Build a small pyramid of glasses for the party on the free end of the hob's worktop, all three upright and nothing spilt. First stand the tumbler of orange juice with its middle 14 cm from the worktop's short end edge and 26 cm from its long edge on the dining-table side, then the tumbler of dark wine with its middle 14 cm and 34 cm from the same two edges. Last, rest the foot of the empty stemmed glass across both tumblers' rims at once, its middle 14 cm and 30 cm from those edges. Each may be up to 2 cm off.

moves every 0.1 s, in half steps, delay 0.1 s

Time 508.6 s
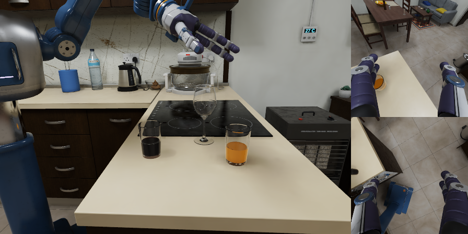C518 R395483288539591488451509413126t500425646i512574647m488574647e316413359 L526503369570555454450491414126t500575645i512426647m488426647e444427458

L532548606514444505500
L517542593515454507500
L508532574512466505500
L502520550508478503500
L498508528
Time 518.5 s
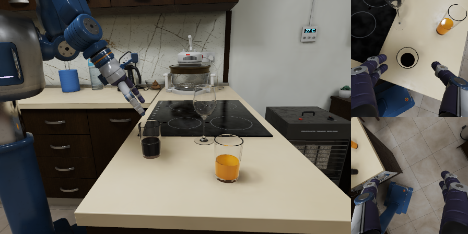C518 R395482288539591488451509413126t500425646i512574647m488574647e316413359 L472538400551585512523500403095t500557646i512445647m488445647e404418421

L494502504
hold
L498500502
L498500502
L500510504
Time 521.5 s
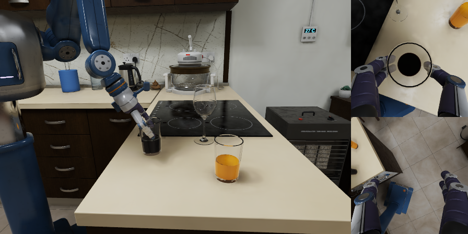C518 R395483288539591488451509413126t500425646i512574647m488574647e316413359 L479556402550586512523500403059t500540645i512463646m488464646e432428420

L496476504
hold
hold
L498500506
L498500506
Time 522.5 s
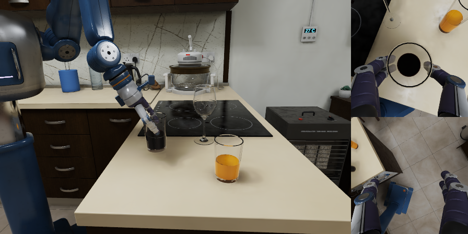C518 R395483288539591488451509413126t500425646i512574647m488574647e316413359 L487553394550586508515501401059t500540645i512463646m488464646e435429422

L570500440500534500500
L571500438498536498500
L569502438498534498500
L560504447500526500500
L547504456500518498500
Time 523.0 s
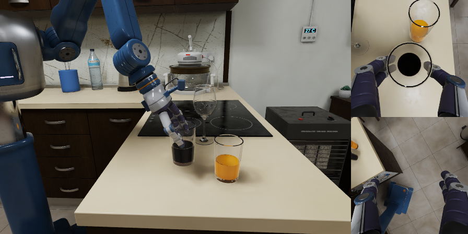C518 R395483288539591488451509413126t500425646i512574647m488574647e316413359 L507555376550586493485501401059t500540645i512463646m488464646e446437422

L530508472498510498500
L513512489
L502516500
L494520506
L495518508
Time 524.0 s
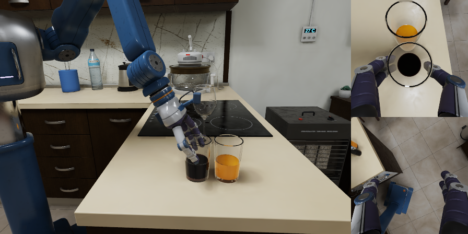C518 R395483288539591488451509413126t500425646i512574647m488574647e316413359 L513561371550586490481500402060t500541645i512463647m488464646e450444417

Lt500503500i500497500m500497500
Lt500504500i500495500m500495500
Lt500509500i500489500m500489500
Lt500507500i500491500
Lt500504500m500494500
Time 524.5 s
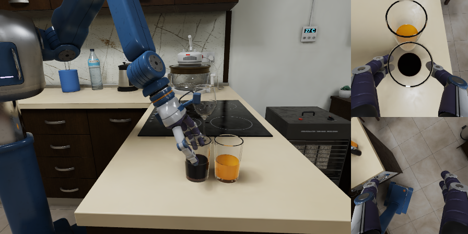C518 R395483288539591488451509413126t500425646i512574647m488574647e316413359 L513561371550586490481500402078t500549645i512453647m488454647e450444417

hold
Lt500499500
hold
hold
hold
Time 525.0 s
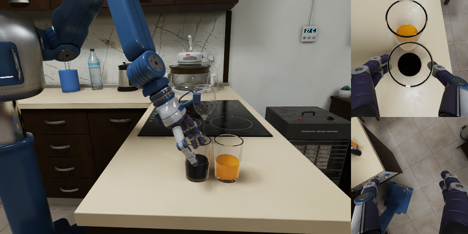C518 R395483288539591488451509413126t500425646i512574647m488574647e316413359 L513561371550586490481500402080t500549645i512452647m488452647e450444417

L495492508t500503500i500497500m500496500
L495480508t500505500i500495500m500494500
L495468510t500505500m500495500
L495458510t500505500i500495500m500496500
L497446510500498498500m500497500
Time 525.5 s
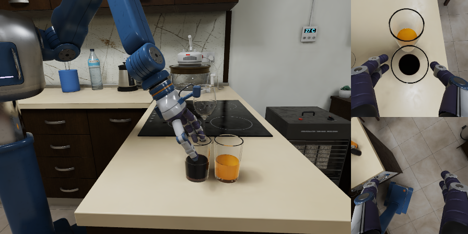C518 R395483288539591488451509413126t500425646i512574647m488574647e316413359 L513554371550586490481500402091t500554645i512447647m488447647e448440420

L497436512502494496500t500504500i500496500m500496500
L496426524502488494500t500505500i500496500m500495500
L495418535501482490500i500496500
L497412542501476488500t500505500i500495500m500495500
L498414546501472486500
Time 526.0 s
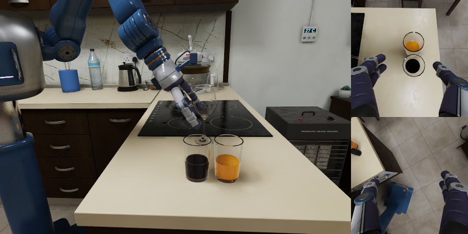C518 R395483288539591488451509413126t500425646i512574647m488574647e316413359 L512533376557582498493502400103t500561646i512441647m488441647e439428428

L498420554503470484500
L499430566503468484500
L500448580503468484500
L501468592503468484500
L502488600503468486500
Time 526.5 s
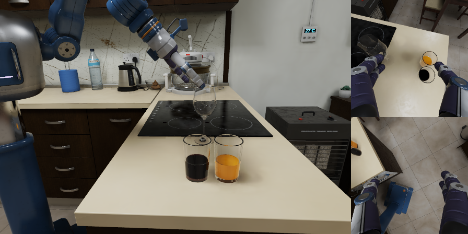C518 R395483287539591488451509413126t500425646i512574647m488574647e316413359 L512517395566573516522502402107t500563646i512439647m488439647e434422441

L504500604503470486500
L504510600503474488500
L501516592503478490500
L500514572504484494500
L500512550504490496500
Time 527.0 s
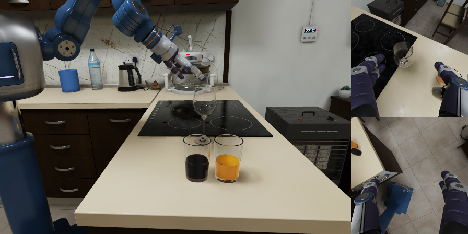C518 R395482288539591488451509413126t500425646i512574647m488574647e316413359 L513519418568567531542500409107t500563646i512439647m488439647e444427461

L500506530
hold
hold
hold
L503510512
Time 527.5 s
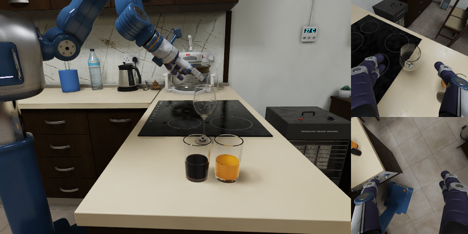C518 R395483287539591488451509413126t500425646i512574647m488574647e316413359 L513520420568565533543500410107t500563646i512439647m488439647e446429463

L511524517
L522542522
L530558524
L530562526
L528558526t500494500i500504500m500504500
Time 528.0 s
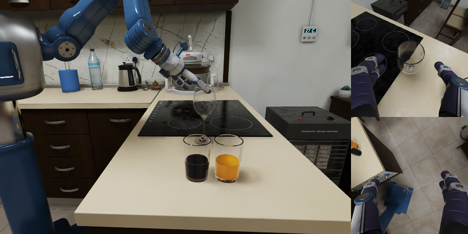C518 R395483288539591488451509413126t500425646i512574647m488574647e316413359 L519533423568566533543500410107t500563646i512439647m488439647e456439465

L522546522
L514532519t500495500i500504500m500504500
L509522517i500504500m500504500
L507514515i500504500m500504500
L501506512t500498500i500504500m500504500
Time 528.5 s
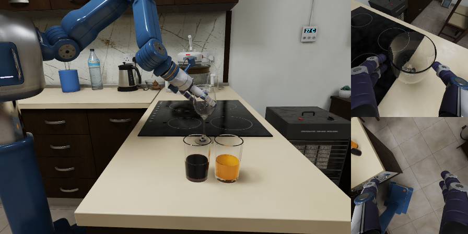C518 R395483288539591488451509413126t500425646i512574647m488574647e316413359 L524542426568566533543500410095t500557646i512445647m488444647e461446465

Lt500497500
Lt500499500
L497496512t500495500i500505500m500505500
Lt500491500i500510500m500510500
Lt500489500i500512500m500512500
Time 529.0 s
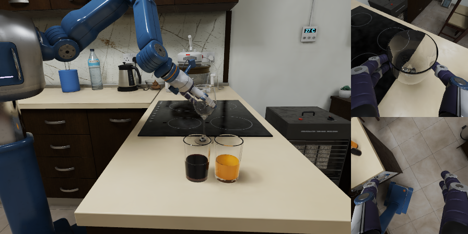C518 R395483288539591488451509413126t500425646i512574647m488574647e316413359 L524542426568566533543500410083t500551646i512451647m488451647e461446464

Lt500492500i500512500m500512500
Lt500504500i500500499m500500499
Lt500498500i500501500m500502500
Lt500491500i500504500m500505500
Lt500489500i500508500m500508500
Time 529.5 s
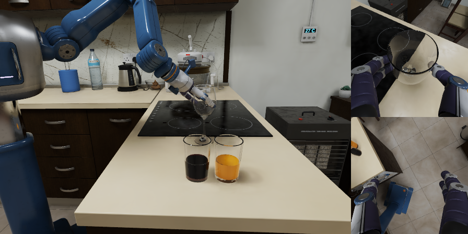C518 R395483288539591488451509413126t500425646i512574647m488574647e316413359 L524542426568566533543500410074t500548646i512457647m488457647e461446464

L499496512t500486499i500513499m500513499
L499484512t500486499m500513499
L499470512
L497450512
L495436512
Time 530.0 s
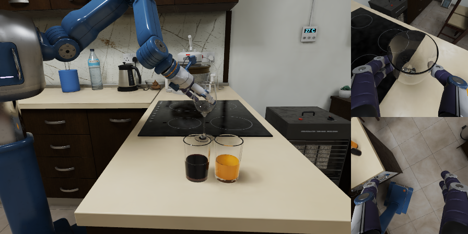C518 R395483288539591488451509413126t500425646i512574647m488574647e316413359 L524537426568566533543500410072t500547646i512459647m488458647e459444468

L495442512
L497456512
L499474512
hold
hold
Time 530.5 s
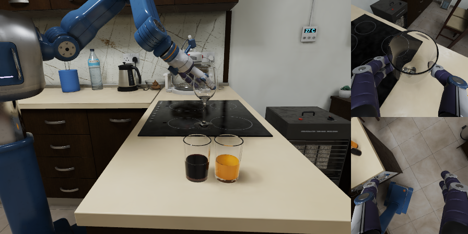C518 R395483288539591488451509413126t500425646i512574647m488574647e316413359 L524527426568566533543500410071t500547646i512459647m488458647e456441472

hold
L500490502500502500500
L503482488500506500500
L506472469500512500500
L510462453500520500500
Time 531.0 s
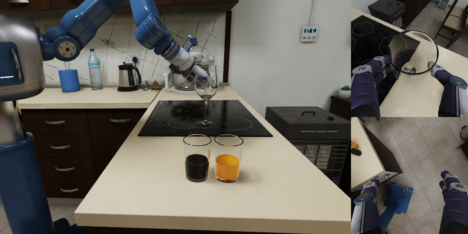C518 R395482288539591488451509413126t500425646i512574647m488574647e316413359 L526524421570566529539500408071t500547646i512459647m488458647e454437467

L513454441500528500500
L511454435500532500500
L509456433500536500500
L505460433500536500500
L499464432498536500500
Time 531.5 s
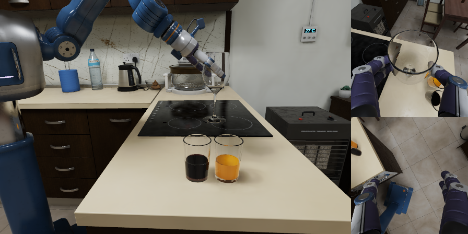C518 R395483288539591488451509413126t500425646i512574647m488574647e316413359 L529513400575566508509501400071t500547646i512459647m488458647e446429457

L492468428498536500500
L482478425500534500500
L472488422500528500500
L468498426498518500500
L469506436498510500500
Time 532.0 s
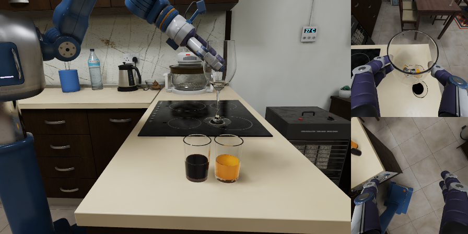C518 R395483288539591487451509413126t500425646i512574647m488574647e316413359 L525509378574566487483501401071t500547646i512459647m488458647e438424443

L475510456
L484514477
L492508497
hold
L497498508
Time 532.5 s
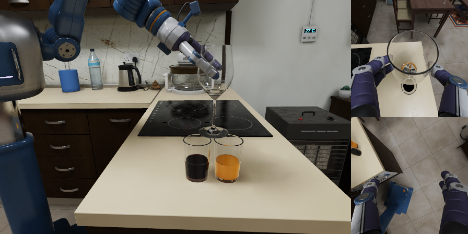C518 R395483288539591488451509413126t500425646i512574647m488574647e316413359 L522511370574566486481500402071t500547646i512459647m488458647e434423434

hold
L496500506
L499508508
L499516510
L499518510
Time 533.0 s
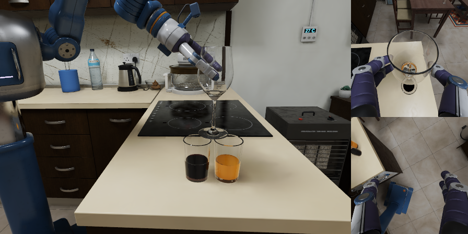C518 R395483287539591488451509413126t500425646i512574647m488574647e316413359 L522513371574566485481500402071t500547646i512459647m488458647e435424434

L497516508
L497514508
L496510506
L496504506
L496502506t500489499i500509499m500509499
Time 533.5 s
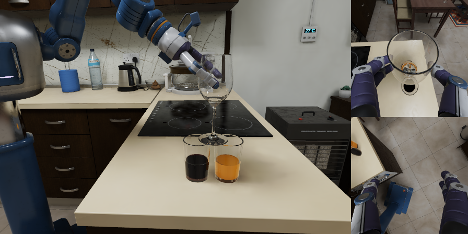C518 R395483288539591488451509413126t500425646i512574647m488574647e316413359 L522516371574566485481500402071t500547646i512459647m488458647e437425433

Lt500496500i500503500m500503500
L498502506t500501500i500499500m500499500
Lt500503500i500497500m500497500
Lt500505500i500495500m500495500
Lt500510500i500487500m500488500
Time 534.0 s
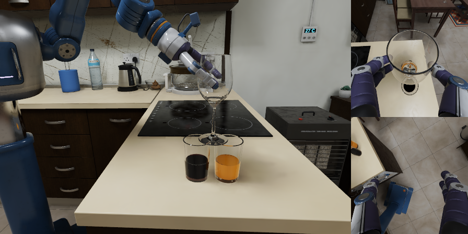C518 R395483288539591488451509413126t500425646i512574647m488574647e316413359 L522517371574566485481500402078t500550646i512456647m488455647e437425433

Lt500506500i500490500m500491500
Lt500502500
hold
hold
Lt500499500
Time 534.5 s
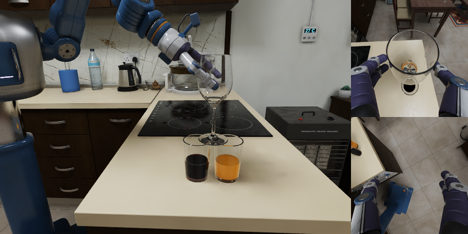C518 R395483288539591488451509413126t500425646i512574647m488574647e316413359 L522516371574566485481500402092t500555646i512446647m488446647e437425433

hold
hold
L489496509t500503500i500497500m500497500
L481494510t500505500i500495500m500495500
L471488510
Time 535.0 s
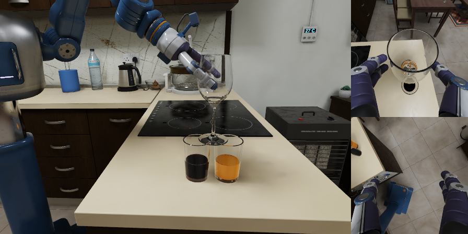C518 R395483288539591488451509413126t500425646i512574647m488574647e316413359 L521516371574566485481500402096t500557646i512444647m488444647e435424433

L461484513t500505500i500495500m500495500
L445478516t500504500m500496500
L431474519t500504500i500496500m500496500
L427470520t500504500i500496500m500495500
L433472517t500504500i500496500m500495500
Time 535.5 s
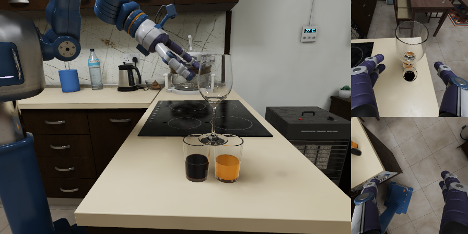C518 R395483288539591488451509413126t500425646i512574647m488574647e316413359 L505510374574565485481500402109t500564646i512437647m488437647e420417434

L449478514
L467486511
L485494507
hold
L498500504
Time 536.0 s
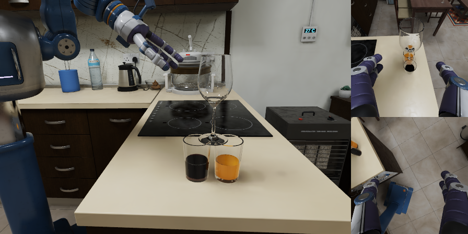C518 R395483288539591488451509413126t500425646i512574647m488574647e316413359 L498506376574566486481500402115t500567646i512435647m488434647e409414434

hold
hold
hold
hold
hold
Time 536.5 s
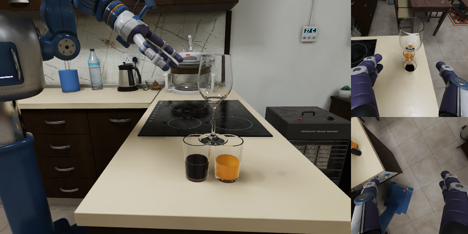C518 R395483288539591488451509413126t500425646i512574647m488574647e316413359 L498507376574566486481500402115t500567646i512435647m488434647e409414434

hold
hold
hold
hold
hold
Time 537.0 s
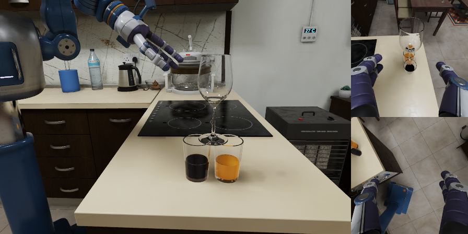C518 R395483288539591488451509413126t500425646i512574647m488574647e316413359 L498507376574566486481500402115t500567646i512435647m488434647e409414434

hold
hold
hold
hold
hold
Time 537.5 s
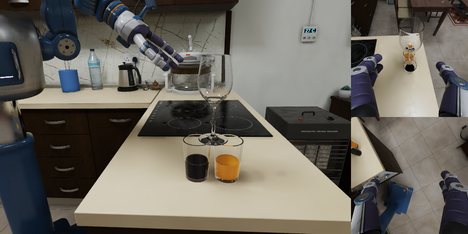C518 R395483288539591488451509413126t500425646i512574647m488574647e316413359 L498507376574566486481500402115t500567646i512435647m488434647e409414434

done
